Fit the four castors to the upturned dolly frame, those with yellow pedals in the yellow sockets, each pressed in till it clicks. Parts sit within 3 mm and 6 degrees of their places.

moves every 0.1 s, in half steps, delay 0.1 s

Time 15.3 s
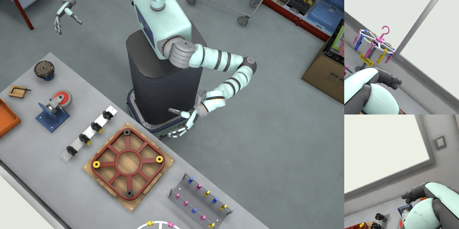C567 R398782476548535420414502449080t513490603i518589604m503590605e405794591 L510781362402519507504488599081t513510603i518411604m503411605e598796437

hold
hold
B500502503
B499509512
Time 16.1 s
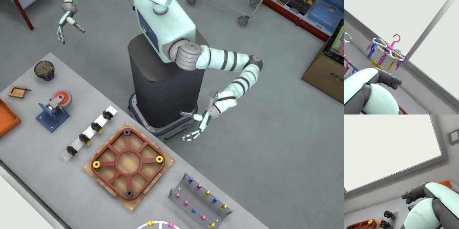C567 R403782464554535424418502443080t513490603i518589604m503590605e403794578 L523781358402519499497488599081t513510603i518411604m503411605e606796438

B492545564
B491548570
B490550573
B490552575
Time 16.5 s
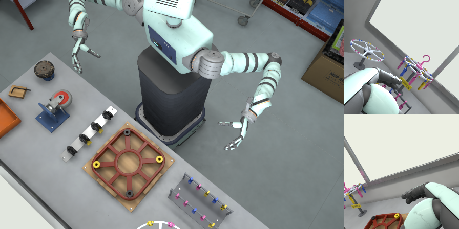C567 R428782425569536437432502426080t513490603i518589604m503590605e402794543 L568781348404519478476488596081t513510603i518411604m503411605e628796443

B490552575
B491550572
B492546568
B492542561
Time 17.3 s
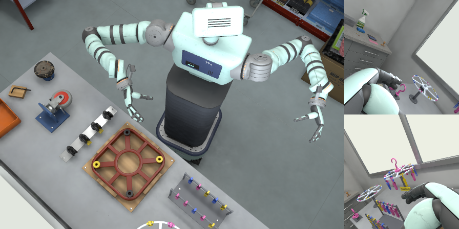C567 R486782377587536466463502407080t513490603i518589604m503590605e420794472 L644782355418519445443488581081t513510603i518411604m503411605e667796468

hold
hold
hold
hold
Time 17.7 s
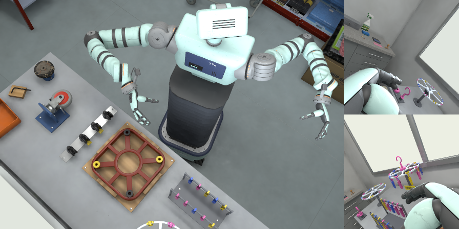C567 R491782373588536469467502406080t513490603i518589604m503590605e423794467 L650781357420519442440488579081t513510603i518411604m503411605e670796471

hold
hold
hold
hold
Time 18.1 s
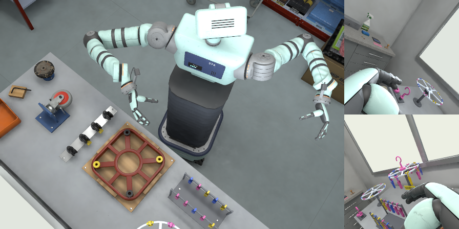C567 R492782373588536469467502406080t513490603i518589604m503590605e423794466 L650782357420519442440488579081t513510603i518411604m503411605e670796471

hold
hold
R501498502502500496500
R502500503508500490500
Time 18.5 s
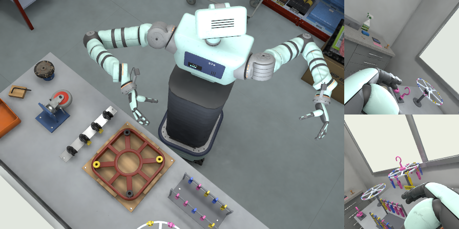C567 R491782373588535469467502406080t513490603i518589604m503590605e423794466 L650781357420519442440488579081t513510603i518411604m503411605e670796471

R500500504514502481500e500494504
R499502506522502472500e498490511
R498504508530502462500e499490513
R495504508537506450500e499490517
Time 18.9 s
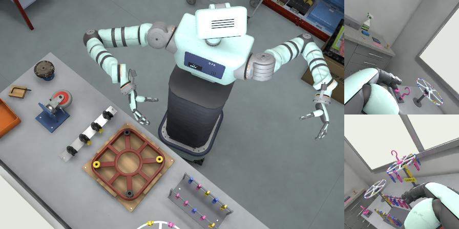C567 R492782374593523473468521408080t513490603i518589604m503590605e423793468 L650781357420519442440488579081t513510603i518411604m503411605e670796471

R490502506545508441500e498488520
R486500504553510431500e498486520
R479498501561516424500e499484522
R470498498565520416500e500480526
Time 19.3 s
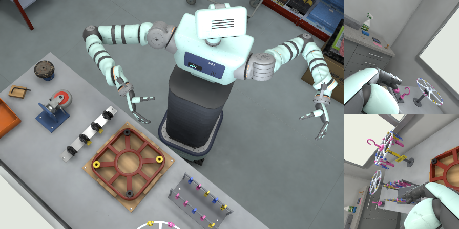C567 R489782375594487467483565426080t513490603i518589604m503590605e423791472 L650781357420519442440488579081t513510603i518411604m503411605e670796471

R460500492570524408500e499478529
R447504487574528404500e502478522
R435510484577532397500e503476524
R425516483580538390500e504472526
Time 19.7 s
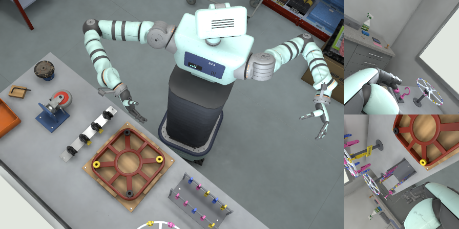C567 R478782372561456434532590470080t513490603i518589604m503590605e423786477 L650781357420519442440488579081t513510603i518411604m503411605e670796471

R417528484581542385500e504470528
R407538488580546383500e503466524
R401548494576550381500e505470523 Le499506498
R401554501572556379500e508468523
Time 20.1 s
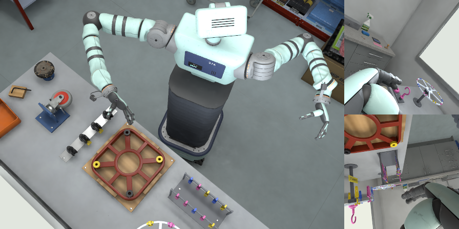C567 R456791368500481402591542492080t513490603i518589604m503590605e424780483 L650782357420519442440488579081t513510603i518411604m503411605e670796471

R403558512568560379500
R408562523563562379500
R414560533556564382500
R421560540549566386500
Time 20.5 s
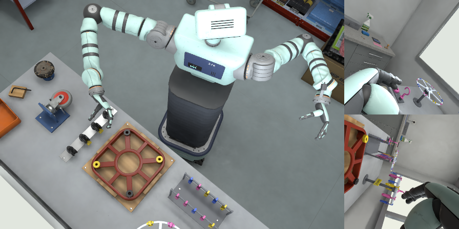C567 R434807372469548418581468451080t513490603i518589604m503590605e425773488 L650781357420519442440488579081t513510603i518411604m503411605e670796470

R431554544543568392500
R438548544536568399500
R446540546530566405500
R452532544525564416500
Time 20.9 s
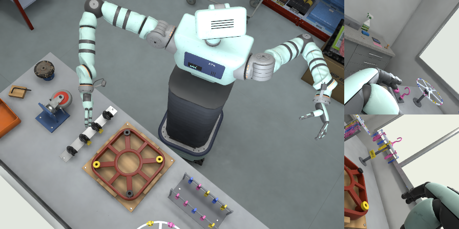C567 R420820383493586450506451413080t513490603i518589604m503590605e428766491 L650781357420519442440488579081t513510603i518411604m503411605e670796470

R459526540520560423500
R465520539517556433500
R469514534513548442500
R475510528508542452500
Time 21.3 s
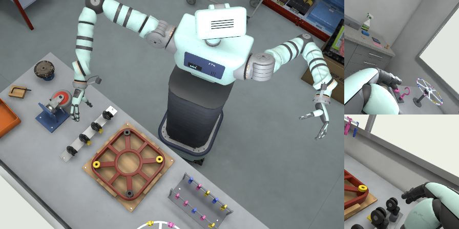C567 R413826391520589459451473417080t513490603i518589604m503590605e430760491 L650781357420519442440488579081t513510603i518411604m503411605e670796470

R482506523507534462500
R486502519506526472500
R490500511503518482500
R497500507501510490500
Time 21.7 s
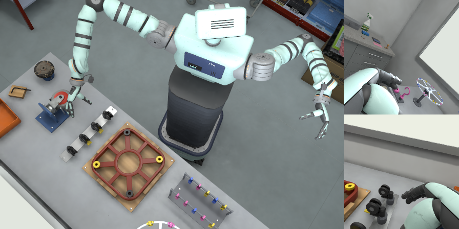C567 R409828396536582456424498435080t513490603i518589604m503590605e431757492 L650781357420519442440488579081t513510603i518411604m503411605e670796470

hold
hold
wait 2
R500496500
R502494499
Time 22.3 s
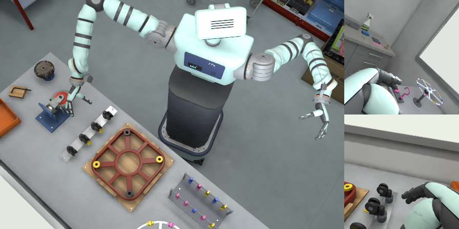C567 R409828397537581455423500437080t513490603i518589604m503590605e431757492 L650781357420519442440488579081t513510603i518411604m503411605e670796470

hold
hold
R505506497t500501501i500499501m500498500
R507516493t500507501i500493501m500493500
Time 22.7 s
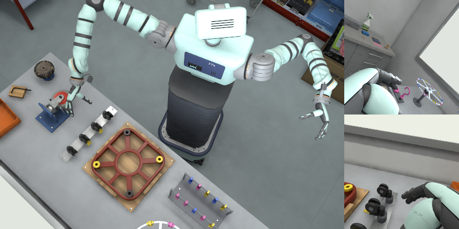C567 R409828397537581455423500437080t513490603i518589604m503590605e431757492 L650781357420519442440488579081t513510603i518411604m503411605e670796470

R511520491t500511501i500488501m500488500
R511522491t500515501i500490500m500488500
R512524490t500513500i500494499m500488500
R512522490t500512500i500493499m500488500
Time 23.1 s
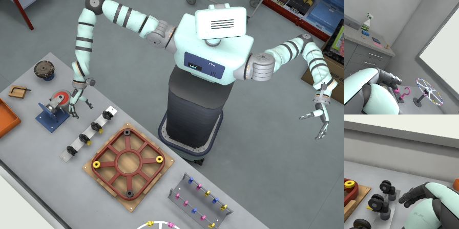C567 R411833395537581455423500437065t513500605i518577606m503579605e429762492 L650781357420519442440488579081t513510603i518411604m503411605e670796470

R512522490t500512500i500490500m500488500
R512524490t500506500i500489500m500489500
R511524488t500504500i500494500m500495500
R511524488t500503500i500495500m500497500
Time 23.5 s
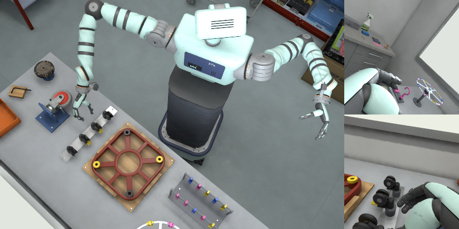C567 R413838393537581455423500437039t513514605i518567606m503565605e427770492 L650781357420519442440488579081t513510603i518411604m503411605e670796470

R512524490500498500500t500503500i500496500
R511522491m500498500
R511522491m500499500
R511522491
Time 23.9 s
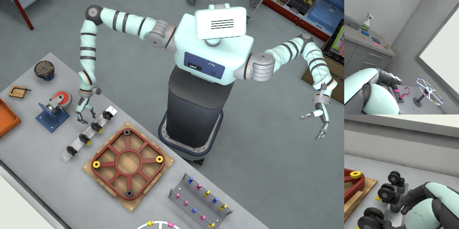C567 R416845390537581455423500436032t513517605i518561606m504561605e426779492 L650781357420519442440488579081t513510603i518411604m503411605e670796470

R510520494
R510518494
R508518495
R506514494
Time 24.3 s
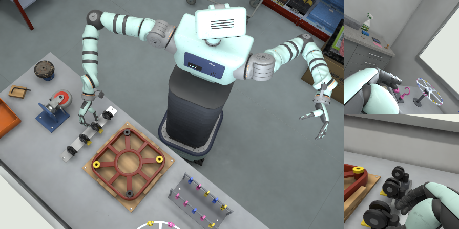C567 R418850388537581455423500436031t513517605i518561606m504561605e426786491 L650781357420519442440488579081t513510603i518411604m503411605e670796470

R505508497
hold
R500498500
Rt500503500i500496500m500497500
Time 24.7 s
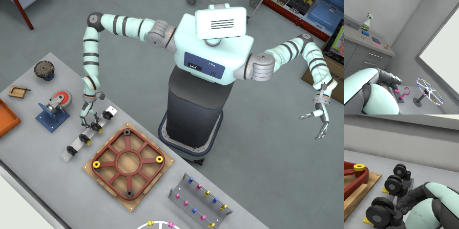C567 R419852388537581455423500436031t513517605i518561606m504561605e426790491 L650781357420519442440488579081t513510603i518411604m503411605e670796470

Rt500505500i500494500m500495500
Rt500505500i500494500m500495500
Rt500505500i500494500m500495500
Rt500505500i500494500m500495500
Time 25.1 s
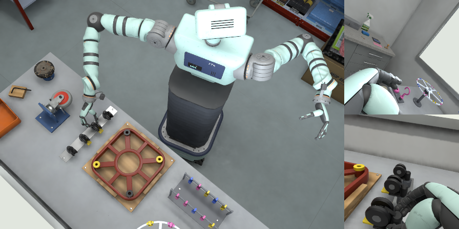C567 R419852388537581455423500436021t513521605i518555606m504556605e426790491 L650781357420519442440488579081t513510603i518411604m503411605e670796470

Rt500505500i500494500m500495500
Rt500505500i500498500m500495500
Rt500502500i500497499m500499500
Rt501506498i500494498m500499499
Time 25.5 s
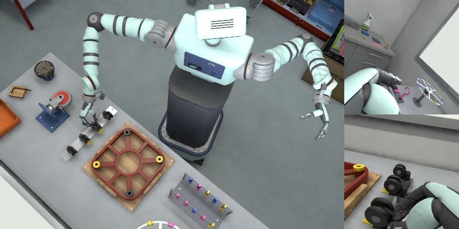C567 R419852388537581455423500436015t513524605i518552606m504552606e426790491 L650781357420519442440488579081t513510603i518411604m503411605e670796470

Rt501510497i500491497m500497498
Rt501512496i499491497m500496498
Ri499491497
Rt501507498i499493498m500498499
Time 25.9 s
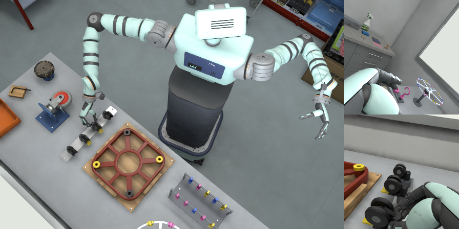C567 R419852388537581455423500436013t512526604i518551606m503552605e426790491 L650781357420519442440488579081t513510603i518411604m503411605e670796470

hold
hold
R501484502
R501468502
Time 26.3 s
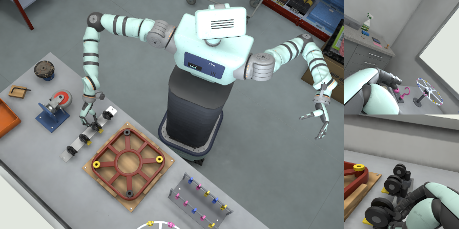C567 R419852388537581455423500436013t512525604i517551606m503552605e426790491 L650781357420519442440488579081t513510603i518411604m503411605e670796470

R503448501
R508430497
R526424486t502510497i500493497
R549430473t502511497i500492497m500497499
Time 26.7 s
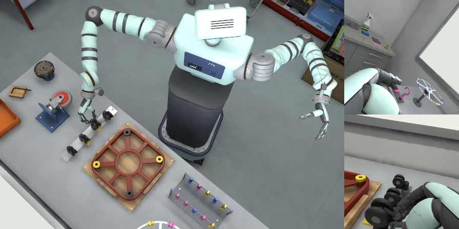C567 R420840387537581455423500436013t512525604i517551606m503552605e426780491 L650781357420519442440488579081t513510603i518411604m503411605e670796470

R573456461
R586482453499500498500
R591494449
R591496449
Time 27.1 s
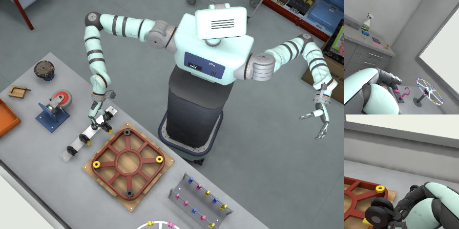C567 R436832378537581455423500436013t513525604i518550605m503551605e424785487 L650781357420519442440488579081t513510603i518411604m503411605e670796471

R593496448497500499500
R594498450
R592498451499500498500
R592496451
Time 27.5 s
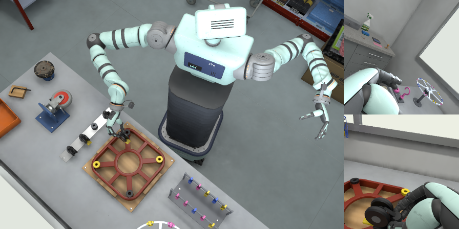C567 R457832367538580454423500436013t513525604i518550605m503551605e425802471 L650781357421519442440488579081t513510603i518411604m503411605e670796471

R592496451499498498500
R592498451
R592498451499500498500
R590496452
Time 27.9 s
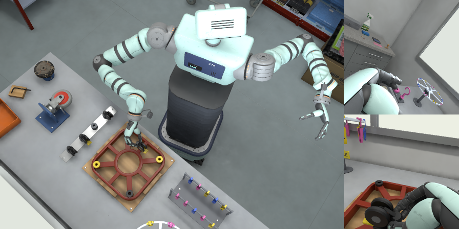C567 R477832355539580454423500436013t513525604i518550605m503551605e431814450 L650781357421519442440488579081t513510603i518411604m503411605e670796471

R590498455e558522416
R585502458497500499500e558516428
R562506470
R536508482
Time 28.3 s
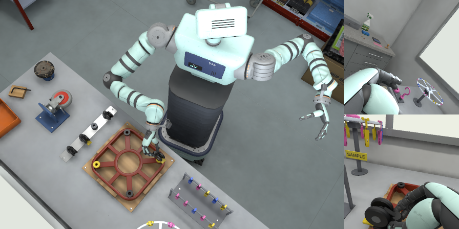C567 R496833345539579453423500436013t513525604i518550605m503551605e444820431 L650782357420519442440488579081t513510603i518411604m503411605e670796471

R516502492t501510498
Rt501508498i499494498m500499500
R498498504
hold
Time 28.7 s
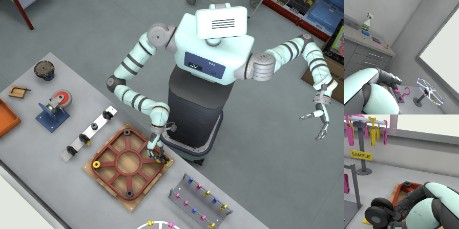C567 R500834343539579453423500436013t513525605i518550605m503552605e448821427 L650782357420519442440488579081t513510603i518411604m503411605e670796471

hold
hold
R498496504
R496496505
hold
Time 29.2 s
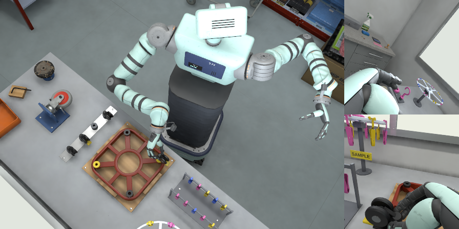C567 R500834343539579453423500436013t513525605i517551605m503552605e448822427 L650782357420519442440488579081t513510603i518411604m503411605e670796471

hold
hold
R498508504500496496500
R498520504498494494500
R498524504497494495500
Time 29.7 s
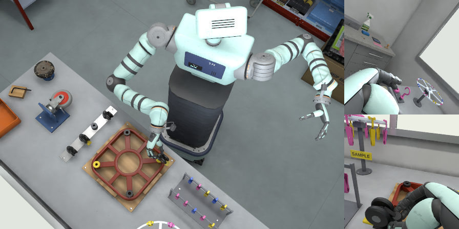C567 R500835343539579453423500436013t513525605i517551605m503552605e447822428 L650782357420519442440488579081t513510603i518411604m503411605e670796471

R498522504
R498522504
R499518503
R499510503
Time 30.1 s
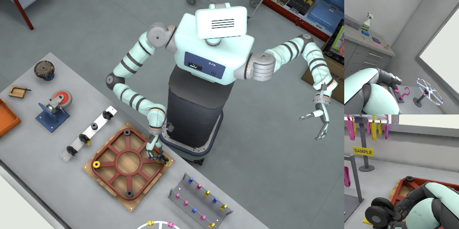C567 R499841344543577454426502433013t513525605i517551605m503552605e447824432 L650781357420519442440488579081t513510603i518411604m503411605e670796471

hold
hold
hold
R498500501t501516495i500488496m501495498
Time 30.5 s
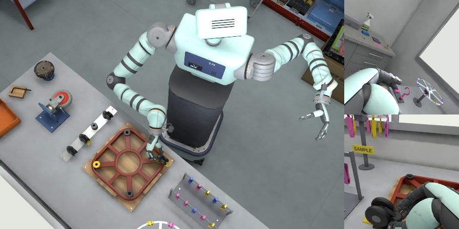C567 R499843344543577454426502433013t513525605i517551605m503552605e447825432 L650782357420519442440488579081t513510603i518411604m503411605e670796471

R498506501t503528488i499481492m501491496
R499508503t504535482i499476488m501488494
R499508503i500476488
R499510503t505535482i502475488e497498502
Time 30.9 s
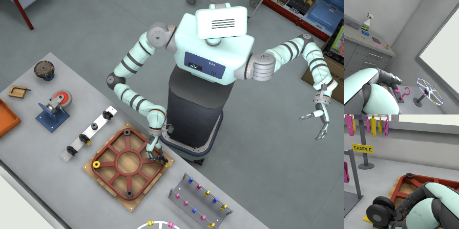C567 R499844344543577453426502433011t512526604i514550605m504551605e447826433 L650782357420519442440488579081t513510603i518411604m503411605e670796471

R499512503
R499514503t505536480i499474487m500488495
R500520500t505540476i499471484m500486494
R500524500t505542472i498468481m500484493
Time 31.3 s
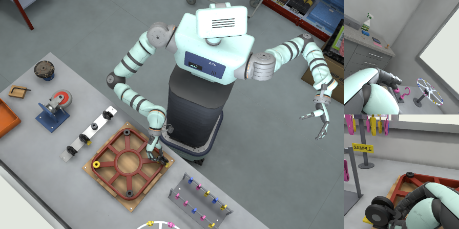C567 R499846344543577453425501433011t514527604i517550606m504551604e447826433 L650781357420519442440488579081t513510603i518411604m503411605e670796471

R500526500t506544469i498467479m500484492
hold
hold
R499512498
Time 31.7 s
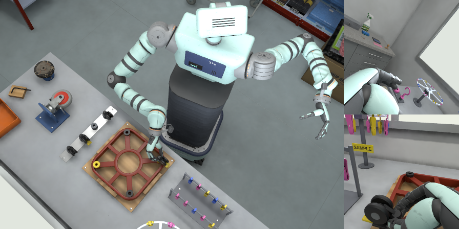C567 R499847344543577452425500433010t516527604i519550606m508551605e447826434 L650781358420519442440488579081t513510603i518411604m503411605e670796471

R499500498
R499492498
R499488498
R500488500t505542471i497469481m496485492
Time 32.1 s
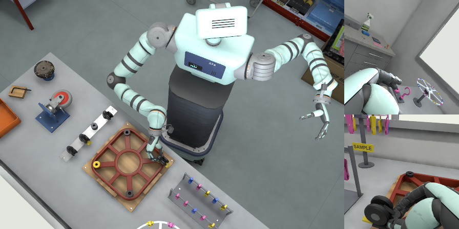C567 R499846344543577453426501433011t515527604i519550606m508551605e447826433 L650782357420519442440488579081t513510603i518411604m503411605e670796471

Rt505543471
R499492503t506544469i497467480m497484492
hold
Rm502484492
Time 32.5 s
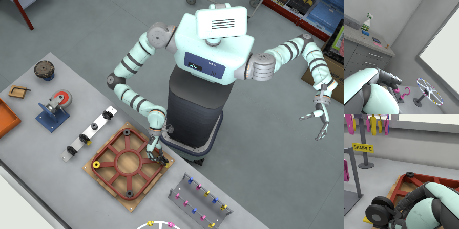C567 R499845344543577453425501433010t513527604i518550606m502551604e447826433 L650781357420519442440488579081t513510603i518411604m503411605e670796471

hold
Rt505537479i498474486m504487494
R499500503t501514496i499490497m502496499
R498504504t500499500i500501500m500501500
Rt500499500i500501500m499502500
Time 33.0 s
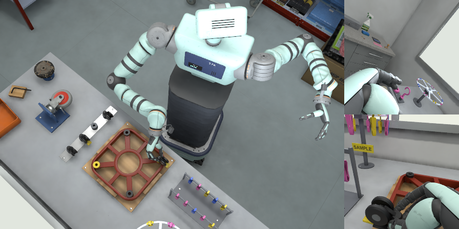C567 R499845344543577453425501433010t514527604i518550606m500550604e447826433 L650781357420519442440488579081t513510603i518411604m503411605e670796471

R496498505t500499500i500502500m499503500
Rt500499500i500502500m499503500
Rt500496499i500506499m500506500
Rt499491499i500509499m501510500
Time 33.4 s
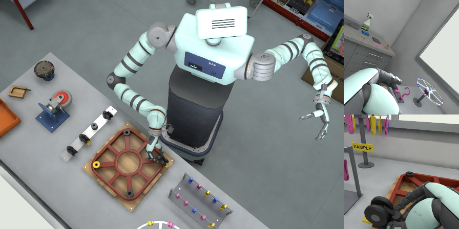C567 R499846344543577453426501433016t514524605i518553606m499552604e447826433 L650782357420519442440488579081t513510603i518411604m503411605e670796471

Rt499493500m502507501
Rt499496500i500504500m503504501
R496486505
R491470508t500501500m502500500
